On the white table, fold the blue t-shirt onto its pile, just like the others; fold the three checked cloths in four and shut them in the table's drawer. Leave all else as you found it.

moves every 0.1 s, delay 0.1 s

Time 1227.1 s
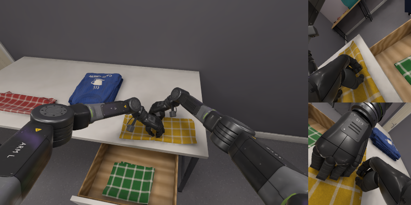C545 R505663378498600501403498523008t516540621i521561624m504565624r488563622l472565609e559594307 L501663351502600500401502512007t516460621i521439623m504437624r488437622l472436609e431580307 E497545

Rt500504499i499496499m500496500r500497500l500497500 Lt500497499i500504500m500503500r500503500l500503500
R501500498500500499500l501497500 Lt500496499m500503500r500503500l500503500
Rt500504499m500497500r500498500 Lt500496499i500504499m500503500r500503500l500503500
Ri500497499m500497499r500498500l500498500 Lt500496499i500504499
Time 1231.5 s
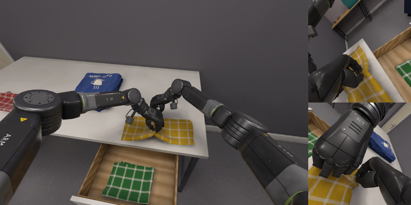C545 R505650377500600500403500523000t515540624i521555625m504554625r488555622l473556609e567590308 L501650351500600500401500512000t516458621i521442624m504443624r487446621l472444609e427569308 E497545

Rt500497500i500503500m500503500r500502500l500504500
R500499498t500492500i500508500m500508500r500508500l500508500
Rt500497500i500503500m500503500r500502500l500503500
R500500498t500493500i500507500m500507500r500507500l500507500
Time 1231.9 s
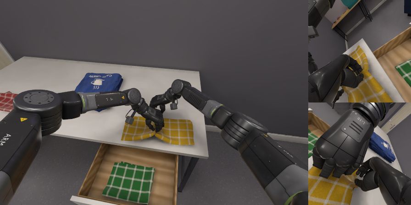C545 R504650377499600500403499523013t515533624i521561625m504561625r488562622l472563609e567591308 L501650351500600500401500512000t516458621i521442624m504443624r487446621l472444609e427569308 E497545

Rt500497500i500503500m500502500r500502500l500503500
R499500498501500501500t500492500i500507500m500507500r500507500l500507500
Rt500497500i500502500m500502500r500503500l500503500
Rt500493500i500507500m500507500r500507500l500507500
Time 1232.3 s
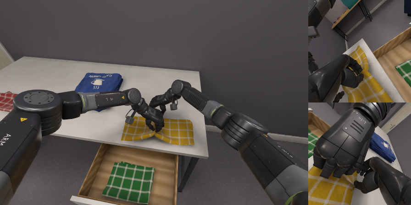C545 R504651377498600501403498523026t515527624i521567625m504567625r488567622l472570609e567591307 L501650351500600500401500512000t516458621i521442624m504443624r487446621l472444609e427569308 E497545

Rt500493500i500507500m500507500r500507500l500507500
R499499499
hold
hold
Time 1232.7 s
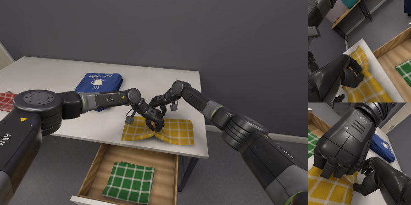C545 R504651377498600501403498523041t514519624i521575625m504575625r488576622l472578609e567592307 L501650351500600500401500512000t516458621i521442624m504443624r487446621l472444609e427569308 E497545

hold
R500499498
R500505498
R500511498
R499515498
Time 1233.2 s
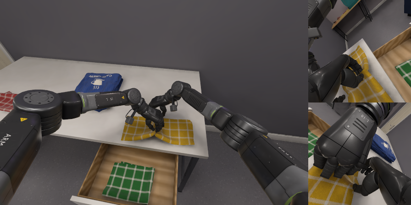C545 R504653377498600501403498523043t514518624i521576625m504576625r488577622l472578609e567592307 L501650351500600500401500512000t516458621i521442624m504443624r487446621l472444609e427569308 E497545

R499515499
R499514498
R500512498
R500509498
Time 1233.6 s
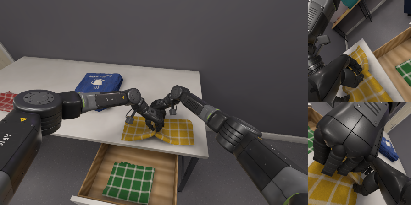C545 R504659376498600501403498523043t514518624i521576625m504576625r488577622l472578609e564594306 L501650351500600500401500512000t516458621i521442624m504443624r487446621l472444609e427569308 E497545

R500507499
R500506499
R500506499
hold
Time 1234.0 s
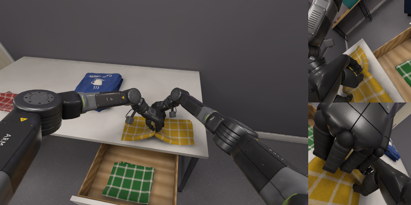C545 R504663377498600501403498523043t514518624i521576625m504576625r488577622l472578609e561595306 L501650351500600500401500512000t516458621i521442624m504443624r487446621l472444609e427569308 E497545

hold
hold
Rt501503500i500499500m500499500r500495500l500495500
Rt501510499i500495500m500498500r500494500l500494500
Rt501517497i500492499m500496499
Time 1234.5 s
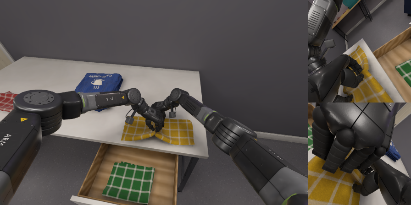C545 R504663377498600501403498523043t515518624i521576625m504576625r488575622l472577609e560595306 L501650351500600500401500512000t516458621i521442624m504443624r487446621l472444609e427569309 E497545

Rt501517497i500491499m500495499r500497500l500497500
R500500498t501513497i500492498m500495499r500497500l500497500
Rt500508499i500494499m500495500r500496500l500496500
Rt500505499i500495499m500495500r500495500l500495500
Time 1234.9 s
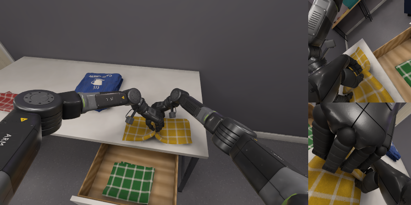C545 R504663377498600501403498523017t516536621i521566624m504570624r488570622l472571609e560595306 L501650351500600500401500512000t516458621i521442624m504443624r488446621l472444609e427569308 E497545

R501499498499500499500t500504499i500496500m500496500
Rt500504499i500496500m500496500r500496500l500496500
Ri500496500r500497500
Rt500504499i500496499m500497500r500497500l500497500
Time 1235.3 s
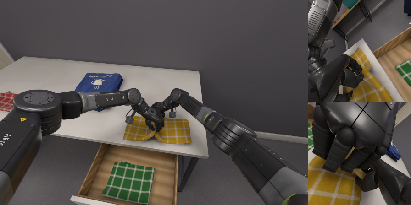C545 R504663377499600500403499523007t516541620i521561624m504565624r488564622l472566609e560595306 L501650351500600500401500512000t516458621i521442624m504443624r488446621l472444609e427569308 E497545

Rt500505499i500496499m500497500r500497500l500497500
Ri500496499
R500499499500500499500i500495499m500498500r500498500l501498500
Rt500506499m500497500r500498500l501498500
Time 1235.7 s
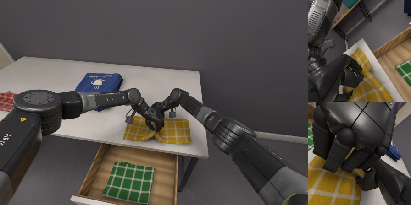C545 R504663377499600500403499523004t516542621i521560624m504562624r488561622l472562609e560595306 L501650351500600500401500512000t516458621i521442624m504443624r488446621l472444609e427569309 E497545

R500499499
Rt501507498i499494499m500497499r500498499l500498500
Rt501507497i499493498m500496499r500497500l500498500
Rl500498500
